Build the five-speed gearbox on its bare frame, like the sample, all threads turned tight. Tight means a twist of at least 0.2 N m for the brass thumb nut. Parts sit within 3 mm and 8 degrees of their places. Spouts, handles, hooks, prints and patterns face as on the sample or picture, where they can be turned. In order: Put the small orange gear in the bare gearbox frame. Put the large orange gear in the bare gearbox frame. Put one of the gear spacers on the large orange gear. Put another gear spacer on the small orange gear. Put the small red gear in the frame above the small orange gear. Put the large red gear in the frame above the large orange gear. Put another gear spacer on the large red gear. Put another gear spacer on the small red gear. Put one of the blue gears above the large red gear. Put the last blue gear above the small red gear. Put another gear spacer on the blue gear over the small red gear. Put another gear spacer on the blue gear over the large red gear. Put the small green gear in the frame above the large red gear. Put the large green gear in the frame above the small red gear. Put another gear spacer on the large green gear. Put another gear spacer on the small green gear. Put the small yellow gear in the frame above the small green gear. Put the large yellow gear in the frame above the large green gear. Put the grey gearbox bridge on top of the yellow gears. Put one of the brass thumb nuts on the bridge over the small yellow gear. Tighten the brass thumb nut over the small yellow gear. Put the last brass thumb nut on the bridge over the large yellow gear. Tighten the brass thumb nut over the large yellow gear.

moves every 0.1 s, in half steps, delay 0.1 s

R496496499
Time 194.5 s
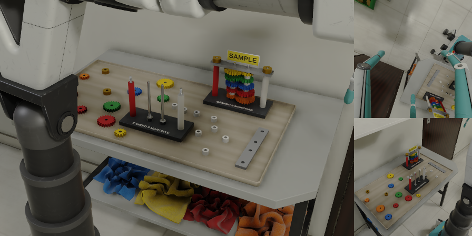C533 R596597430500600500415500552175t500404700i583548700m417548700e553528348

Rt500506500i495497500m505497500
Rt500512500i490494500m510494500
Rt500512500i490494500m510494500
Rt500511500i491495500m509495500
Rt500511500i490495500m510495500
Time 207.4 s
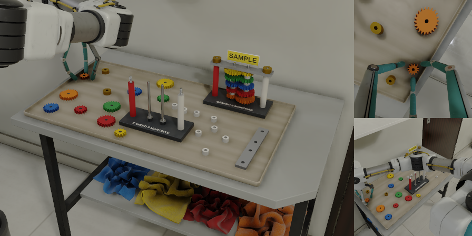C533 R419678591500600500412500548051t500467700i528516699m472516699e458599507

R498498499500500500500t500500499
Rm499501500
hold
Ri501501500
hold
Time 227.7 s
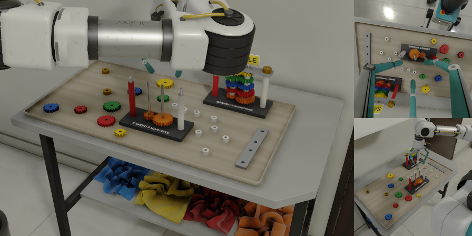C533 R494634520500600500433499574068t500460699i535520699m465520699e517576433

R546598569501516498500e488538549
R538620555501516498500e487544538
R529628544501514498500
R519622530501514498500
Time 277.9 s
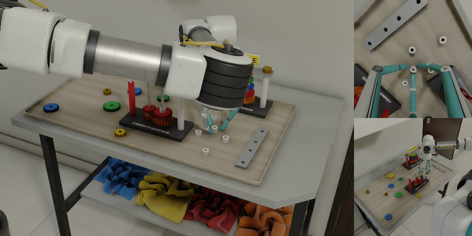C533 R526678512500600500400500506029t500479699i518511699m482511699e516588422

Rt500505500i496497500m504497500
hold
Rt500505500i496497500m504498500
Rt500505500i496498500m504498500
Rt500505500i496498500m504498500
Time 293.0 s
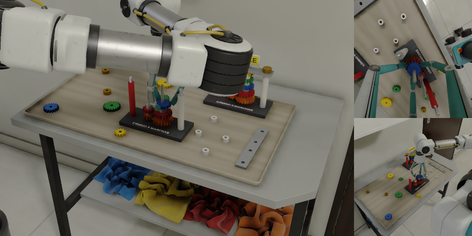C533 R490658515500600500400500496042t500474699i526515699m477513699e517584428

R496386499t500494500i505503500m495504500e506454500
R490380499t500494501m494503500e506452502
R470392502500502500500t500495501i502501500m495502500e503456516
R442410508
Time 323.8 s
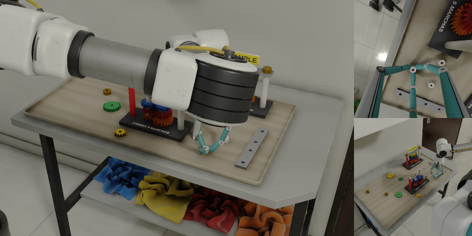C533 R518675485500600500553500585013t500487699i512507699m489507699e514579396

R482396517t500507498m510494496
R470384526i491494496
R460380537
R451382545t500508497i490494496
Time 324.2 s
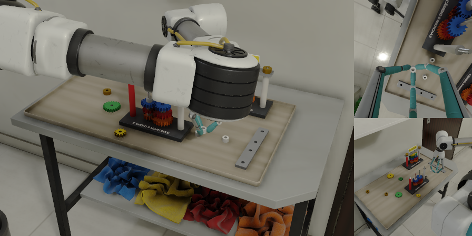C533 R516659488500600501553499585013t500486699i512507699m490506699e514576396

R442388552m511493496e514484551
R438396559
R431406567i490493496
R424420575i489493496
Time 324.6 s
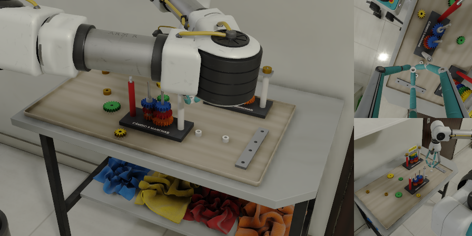C533 R507641497500600501553499585013t500487699i512507699m490506699e516574404

R418444580
R418468580500502500500t500509497m512493495
R431500567i489493495
R447522550i488492495
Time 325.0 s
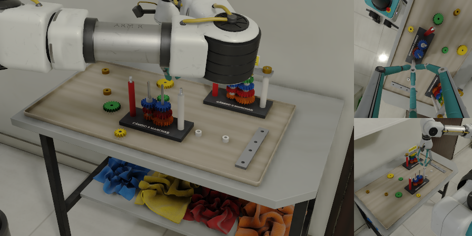C533 R494633510500600500554500584013t500487698i512507699m490506699e518573420

R467530529
R482528515
R492520506
R496512501
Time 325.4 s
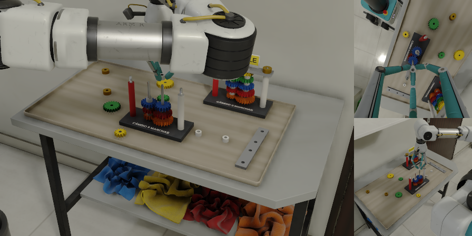C533 R489638515500600500554500584013t500487698i512506699m490506699e518576428

R496506499
hold
hold
hold
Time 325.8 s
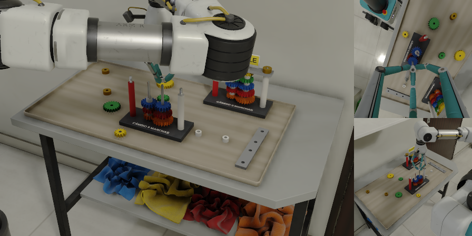C533 R489639515500600500554500584013t500487698i512506699m490506699e518577428

R498506499500498500500
R499514497e500500494
R499520497
R499524497
R496536499
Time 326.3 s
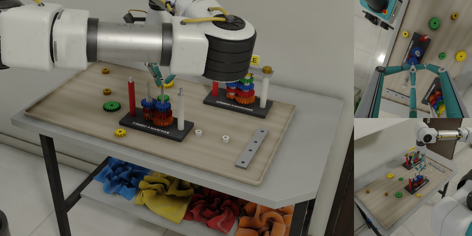C533 R489641515500600500553500584013t500487698i512506699m490506699e518577428

R496550499
R496564499
R496570499
R498560499
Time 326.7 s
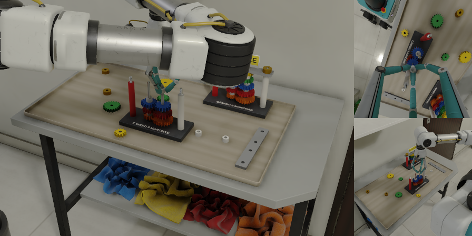C533 R489649515500600500553500585013t500487698i512506699m490506699e517580427

R498542499
R496522499
R496508499
hold
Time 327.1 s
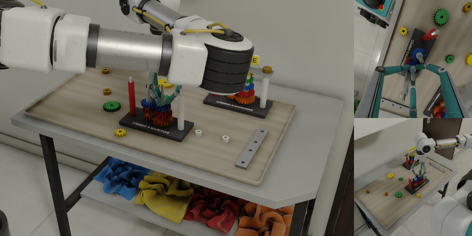C533 R489657515500600500553500585013t500487698i512506699m490506699e517583427

hold
Rt500507498i491494497m509494496
R497496501t500502499i497498499m503498499
R497486501t500499500i501500500m499500500
R497470501t500499500i501501500m499501500
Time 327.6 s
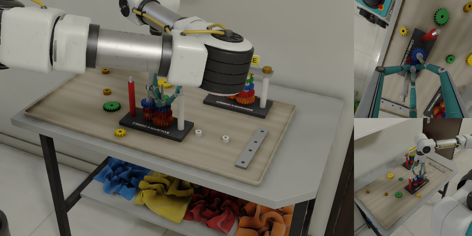C533 R489658515500600500553500585014t500486699i512507699m489506699e517584427

R496442499t500498500i502501500m499501500
R496416499t500498500i502501500m498501500e504464499
R496398499t500494500i505503500m494503500
R496392505t500489500i509505500m489506500
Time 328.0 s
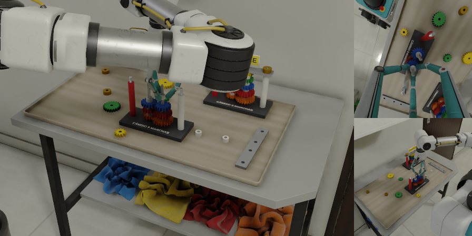C533 R489651515500600500553500585019t500484699i514508699m487508699e517581427

R491408520t500487501i512507500m487507500
R486432542498502499500
R483470568498504499500
R482504591
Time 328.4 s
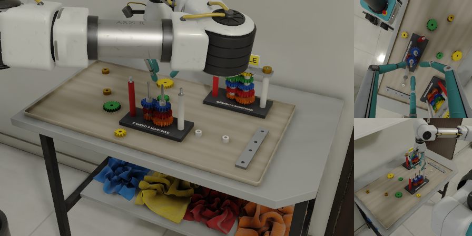C533 R488635517500600500554500584047t500470700i526515699m474515699e518575431

R487540601500504500500
R492566603500504500500
R497586596500506500500e476538576
R501598589e475540567
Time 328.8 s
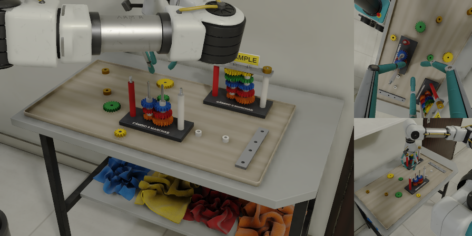C533 R487639533500600499556501583050t500469700i527516699m473516699e515578447

R504606580503506499500
R505606572
R505598559503504499500
R505584548
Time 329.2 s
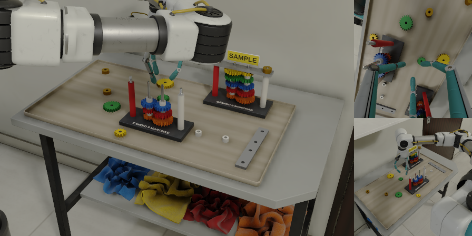C533 R487656547499600499558501581050t500469700i527516699m473516699e510585458

R503562535503502499500
R501542522
R498524512
R500514506501502498500
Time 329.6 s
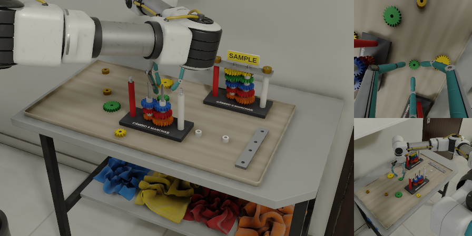C533 R488668554499600499559501581050t500469700i527516699m473516699e507591464

hold
R497502501
hold
hold
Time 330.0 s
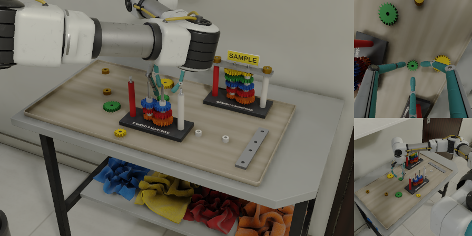C533 R489671555500600500560500580050t500469700i527516699m473516699e506592464

R496506499
R496514499
R498526499
R498532499
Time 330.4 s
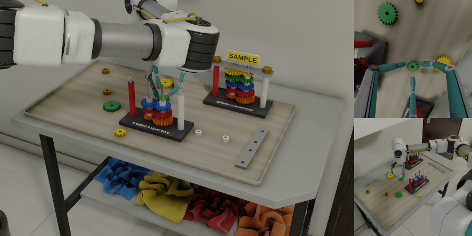C533 R488672555500600500560500580050t500469700i527516699m473516699e506592464

R498530499
R498522499
hold
R498504499
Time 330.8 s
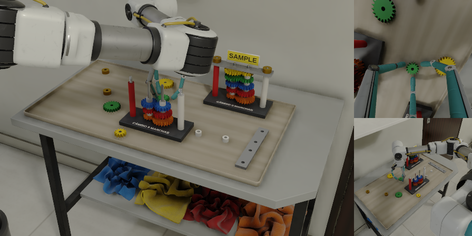C533 R489677555500600500560500580050t500469700i527516699m473516699e505595465

hold
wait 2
Rt500505500i496498500m504498500
hold
Rt500505500i496498500m504498500
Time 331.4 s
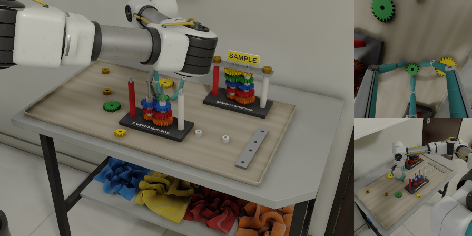C533 R489678555500600500560500580048t500470700i527515699m473515699e505595465

Rt500505500i496498500m504498500
Rt500505500i496498500m504498500
Rt500505500i496498500m504498500
Rt500501500i500499500m501500500
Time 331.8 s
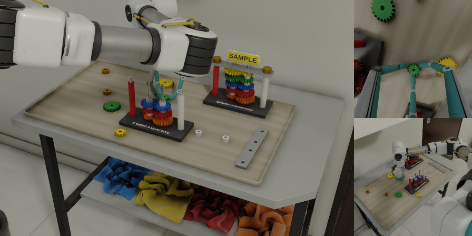C533 R489678555500600500560500580036t500477700i522513699m479512700e505595465

Rt500505498i495496498m506496498
Rt500509497i489493496m511493496
Rt500512496i485492495m514491495
R496490499i486492496
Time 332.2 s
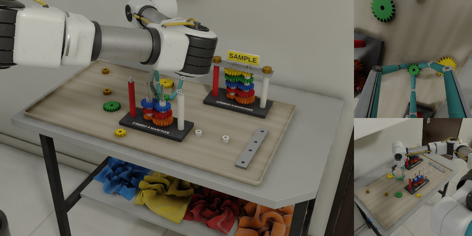C533 R489678555500600500560500580033t500479699i521512699m480512699e505595465

R496478499i487492496e504486499
R498452495502498501500t500510497i488491496e510474495
R496424488502494501500
R495398473500492500500t500507499i490492497m509498498
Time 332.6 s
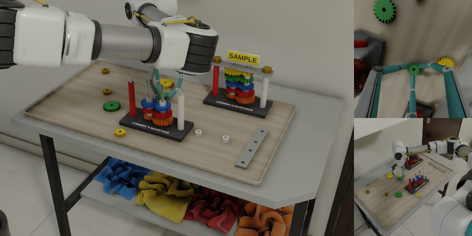C533 R488675554500600500560500580030t500481698i520513699m482509698e505593464

R491382452500488500500
R491378434500488500500t500508498i488491496m510498497
R492380419500486500500t500509497i486490495m511496497
R495384410498486499500e533446427
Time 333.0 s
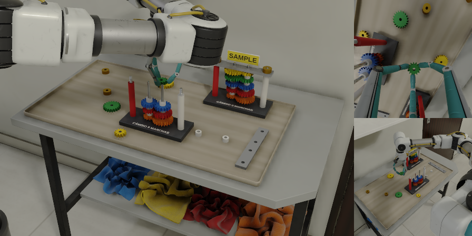C533 R488658548500600501555499583030t500481699i521513699m482510698e510586458

R499392403498486499500m510496497e532446420
R504404396498488499500
R508422389497488501500
R509450393497488501500t500508498m510497497
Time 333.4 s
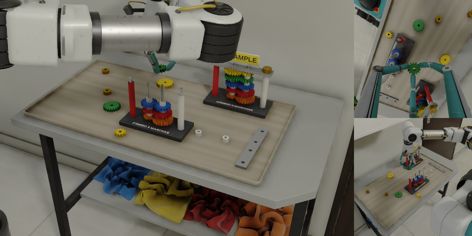C533 R488640533501600501548499587029t500481698i521512699m483510698e515577445

R506486407497490501500
R502512431498492499500
R500526458498494499500
R496524480
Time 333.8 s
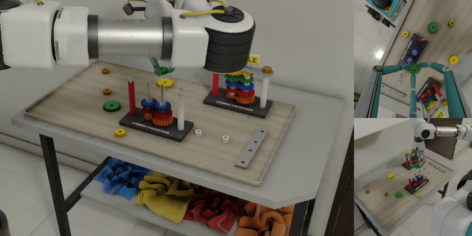C533 R489635517500600501543499590029t500481699i522512699m483510698e518575431

R496518492m511498498
R497512497
hold
hold
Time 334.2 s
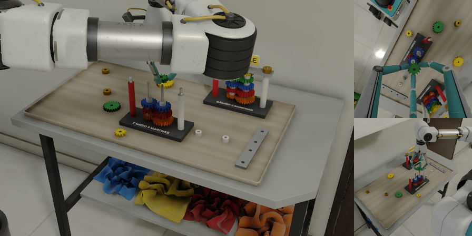C533 R489639515500600500542500591029t500482699i522512699m484511699e518576428

hold
Rt501507498i484492495m509497497
hold
hold
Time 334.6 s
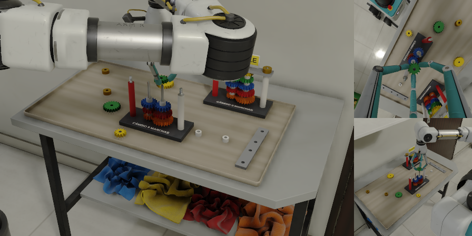C533 R489640515500600500542500591029t500482698i522512699m484511699e518576428

R499504497
R502510494
R502516494
R501520496
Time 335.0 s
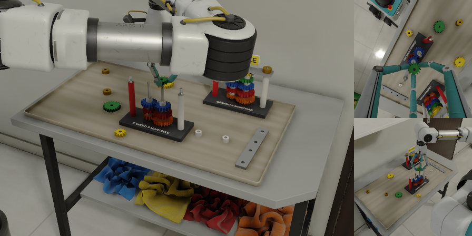C533 R490641514500600500542500591029t500482698i522512699m483511699e518577428

R498530499
R496540499
R496552499
R496556499500500500500t501506498i483492494m509498497
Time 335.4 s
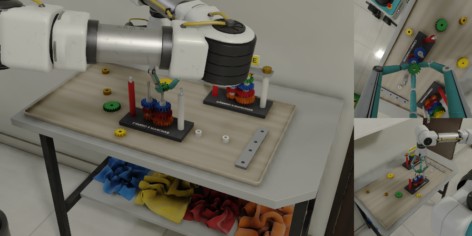C533 R490646514500600500542500591029t500482698i522512699m483511699e518579427

R496550499
R498534499
R498518499
hold
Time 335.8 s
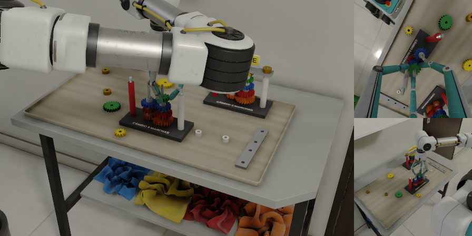C533 R490654514500600500542500591029t500482698i521513699m483511699e517582426

hold
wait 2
Rt500503500i492495498m505499499
R498496499t500499500i500500501m500500501
R498484499i501500500m499501500
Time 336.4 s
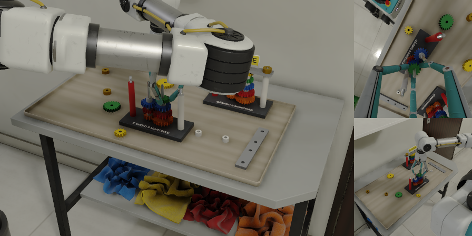C533 R490655514500600500542500591030t500482698i522513699m483511699e517583426

R498468499t500499499i501501499m499501499e503480499
R496438499t500498500i501501499m498501499
R496410501t500497500i501501500m498502500
R490396503500498500500t500488501i507504500m492504501
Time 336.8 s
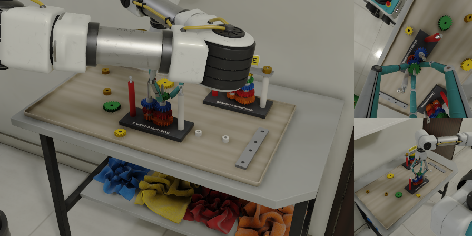C533 R490651514500600500542500591035t500479698i524515699m481512698e517580426

R480398510500496500500t500483501i512506500m487507501
R454418522500494500500i509505501
R428444537500492500500i503502500m493503500
R406482552498488499500i499499500
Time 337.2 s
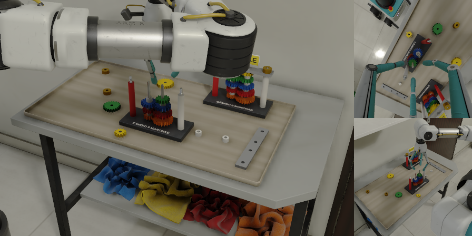C533 R487635515500600501540499592062t500463699i534520699m469518699e518575430

R394516563498488499500i499499500
R392548569500488500500e476526602
R399570567500488500500
R407586563500486500500
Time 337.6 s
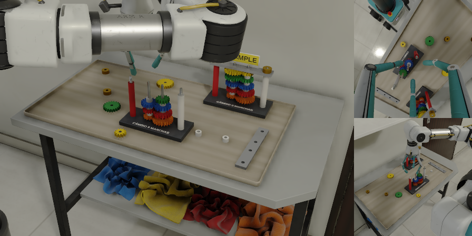C533 R472635525500600500534500594064t500462699i534520700m467519699e515576446

R414596559502486501500
R421604558502486501500
R429608552502488501500
R441602543502490501500
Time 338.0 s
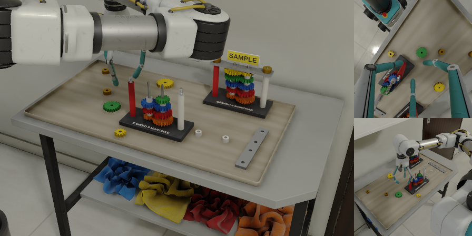C533 R458651535500600500527500596064t500462699i534520700m467519699e509584460

R455590531502492501500
R470568519502492501500e481532519
R484548509
R492528506
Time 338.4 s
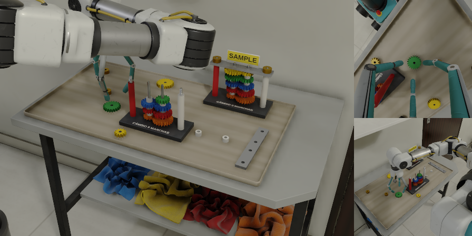C533 R450666541500600500522501598064t500462699i534520700m467519699e504593468

R496516501
R497506501
hold
R498500499
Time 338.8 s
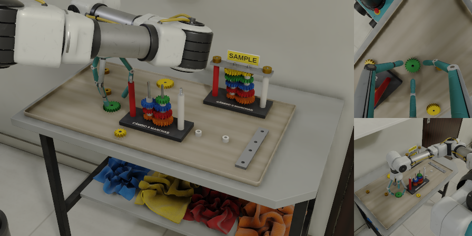C533 R449670542500600500521500598064t500462699i534520700m467519699e503594468

hold
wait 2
R498506499
R498514499
R498526499
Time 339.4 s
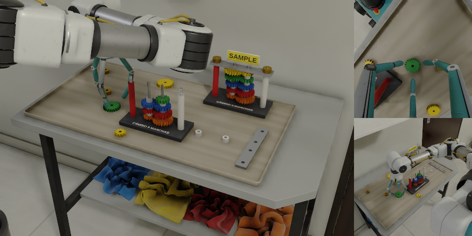C533 R449671542500600500521500598064t500462699i534520700m467519699e503595468

R498534499
R498532499
R498522499
R496510499
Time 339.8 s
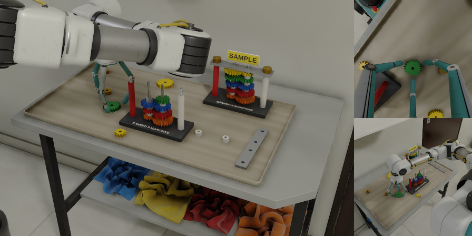C533 R449676542500600500521500598064t500462699i534520700m467519699e502597468

R496504499
hold
hold
hold
Rt500502500i497498500m502499500
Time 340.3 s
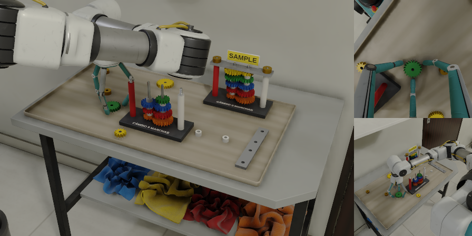C533 R449678542500600500521500598064t500462699i534520700m467519699e502598467

Rt500505500i496497500m504498500
Ri495497500m504498500
Rt500505500i495497500m504498500
Rt500505500i495498500m504498500
Rt500505500i495497500m504498500
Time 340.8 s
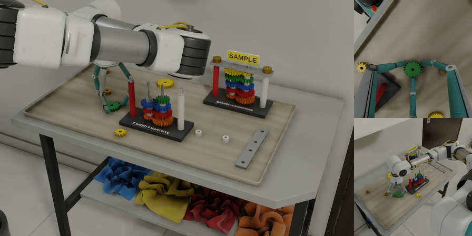C533 R449678542500600500521500598054t500467699i529516700m471517699e502598467

Rt500501500i499499500m501500500
Rt500503499i494496498m506496498
Rt500508498i488494497m512493497
Rt500511497i485492496m515491496
